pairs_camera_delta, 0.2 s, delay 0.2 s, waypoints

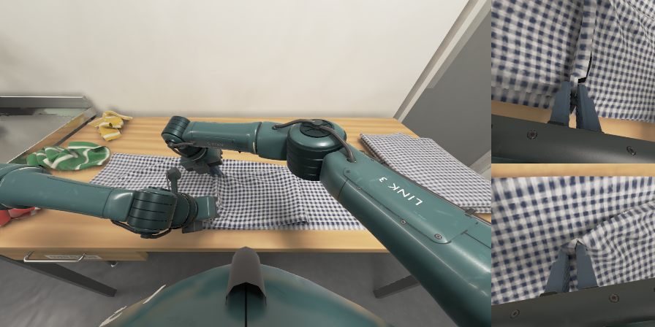R -100 33 573, 28 51 81, 96 -21 -20, 10. L -97 133 470, 25 28 93, 96 -21 -20, 9. Base. Head 0 43. Camera 1282, 0 -73 -68

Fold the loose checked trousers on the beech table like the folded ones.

R: position x=-12 y=+0 z=+0 rotation rx=+0.0 ry=-0.6 rz=+0.5 grip=+30 | L: position x=-11 y=+0 z=+0 rotation rx=+0.3 ry=-0.4 rz=+0.3 grip=+31 | base forward=+0 left=+0 turn_left=+0.0
